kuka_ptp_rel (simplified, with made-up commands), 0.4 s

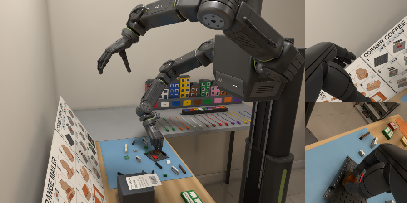R joints 45 58 -86 97 105 -49 -87, 350 -201 830, -2 2 -100, -29 96 2, 4, tips 12 29 104, 13 52 105, 6 38 53, -8 36 47, -19 35 43. L joints 124 12 -110 87 88 -69 76, 569 -23 1249, 0 0 -100, -100 0 0, 81, tips 13 10 103, 18 -89 104, 3 -90 105, -11 -90 102, -24 -88 86. Torso joints 834. Base. Camera 697 898 1412, -27 -92 -29, -96 27 1

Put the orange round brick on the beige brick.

R: PTP_REL {A1 -0.14, A2 -0.11, A3 0.08, A4 -0.31, A5 0.10, A6 -0.03, A7 -0.27}
R: GRIP(6.4)
R: SET_thumb({thumb_x -0.5, thumb_y -10.0, thumb_z 2.2})
R: SET_index({index_x -0.9, index_y 11.3, index_z 2.6})
L: PTP_REL {A1 -0.02, A2 -0.04, A3 0.00, A4 -0.08, A5 0.01, A6 0.00, A7 -0.03}
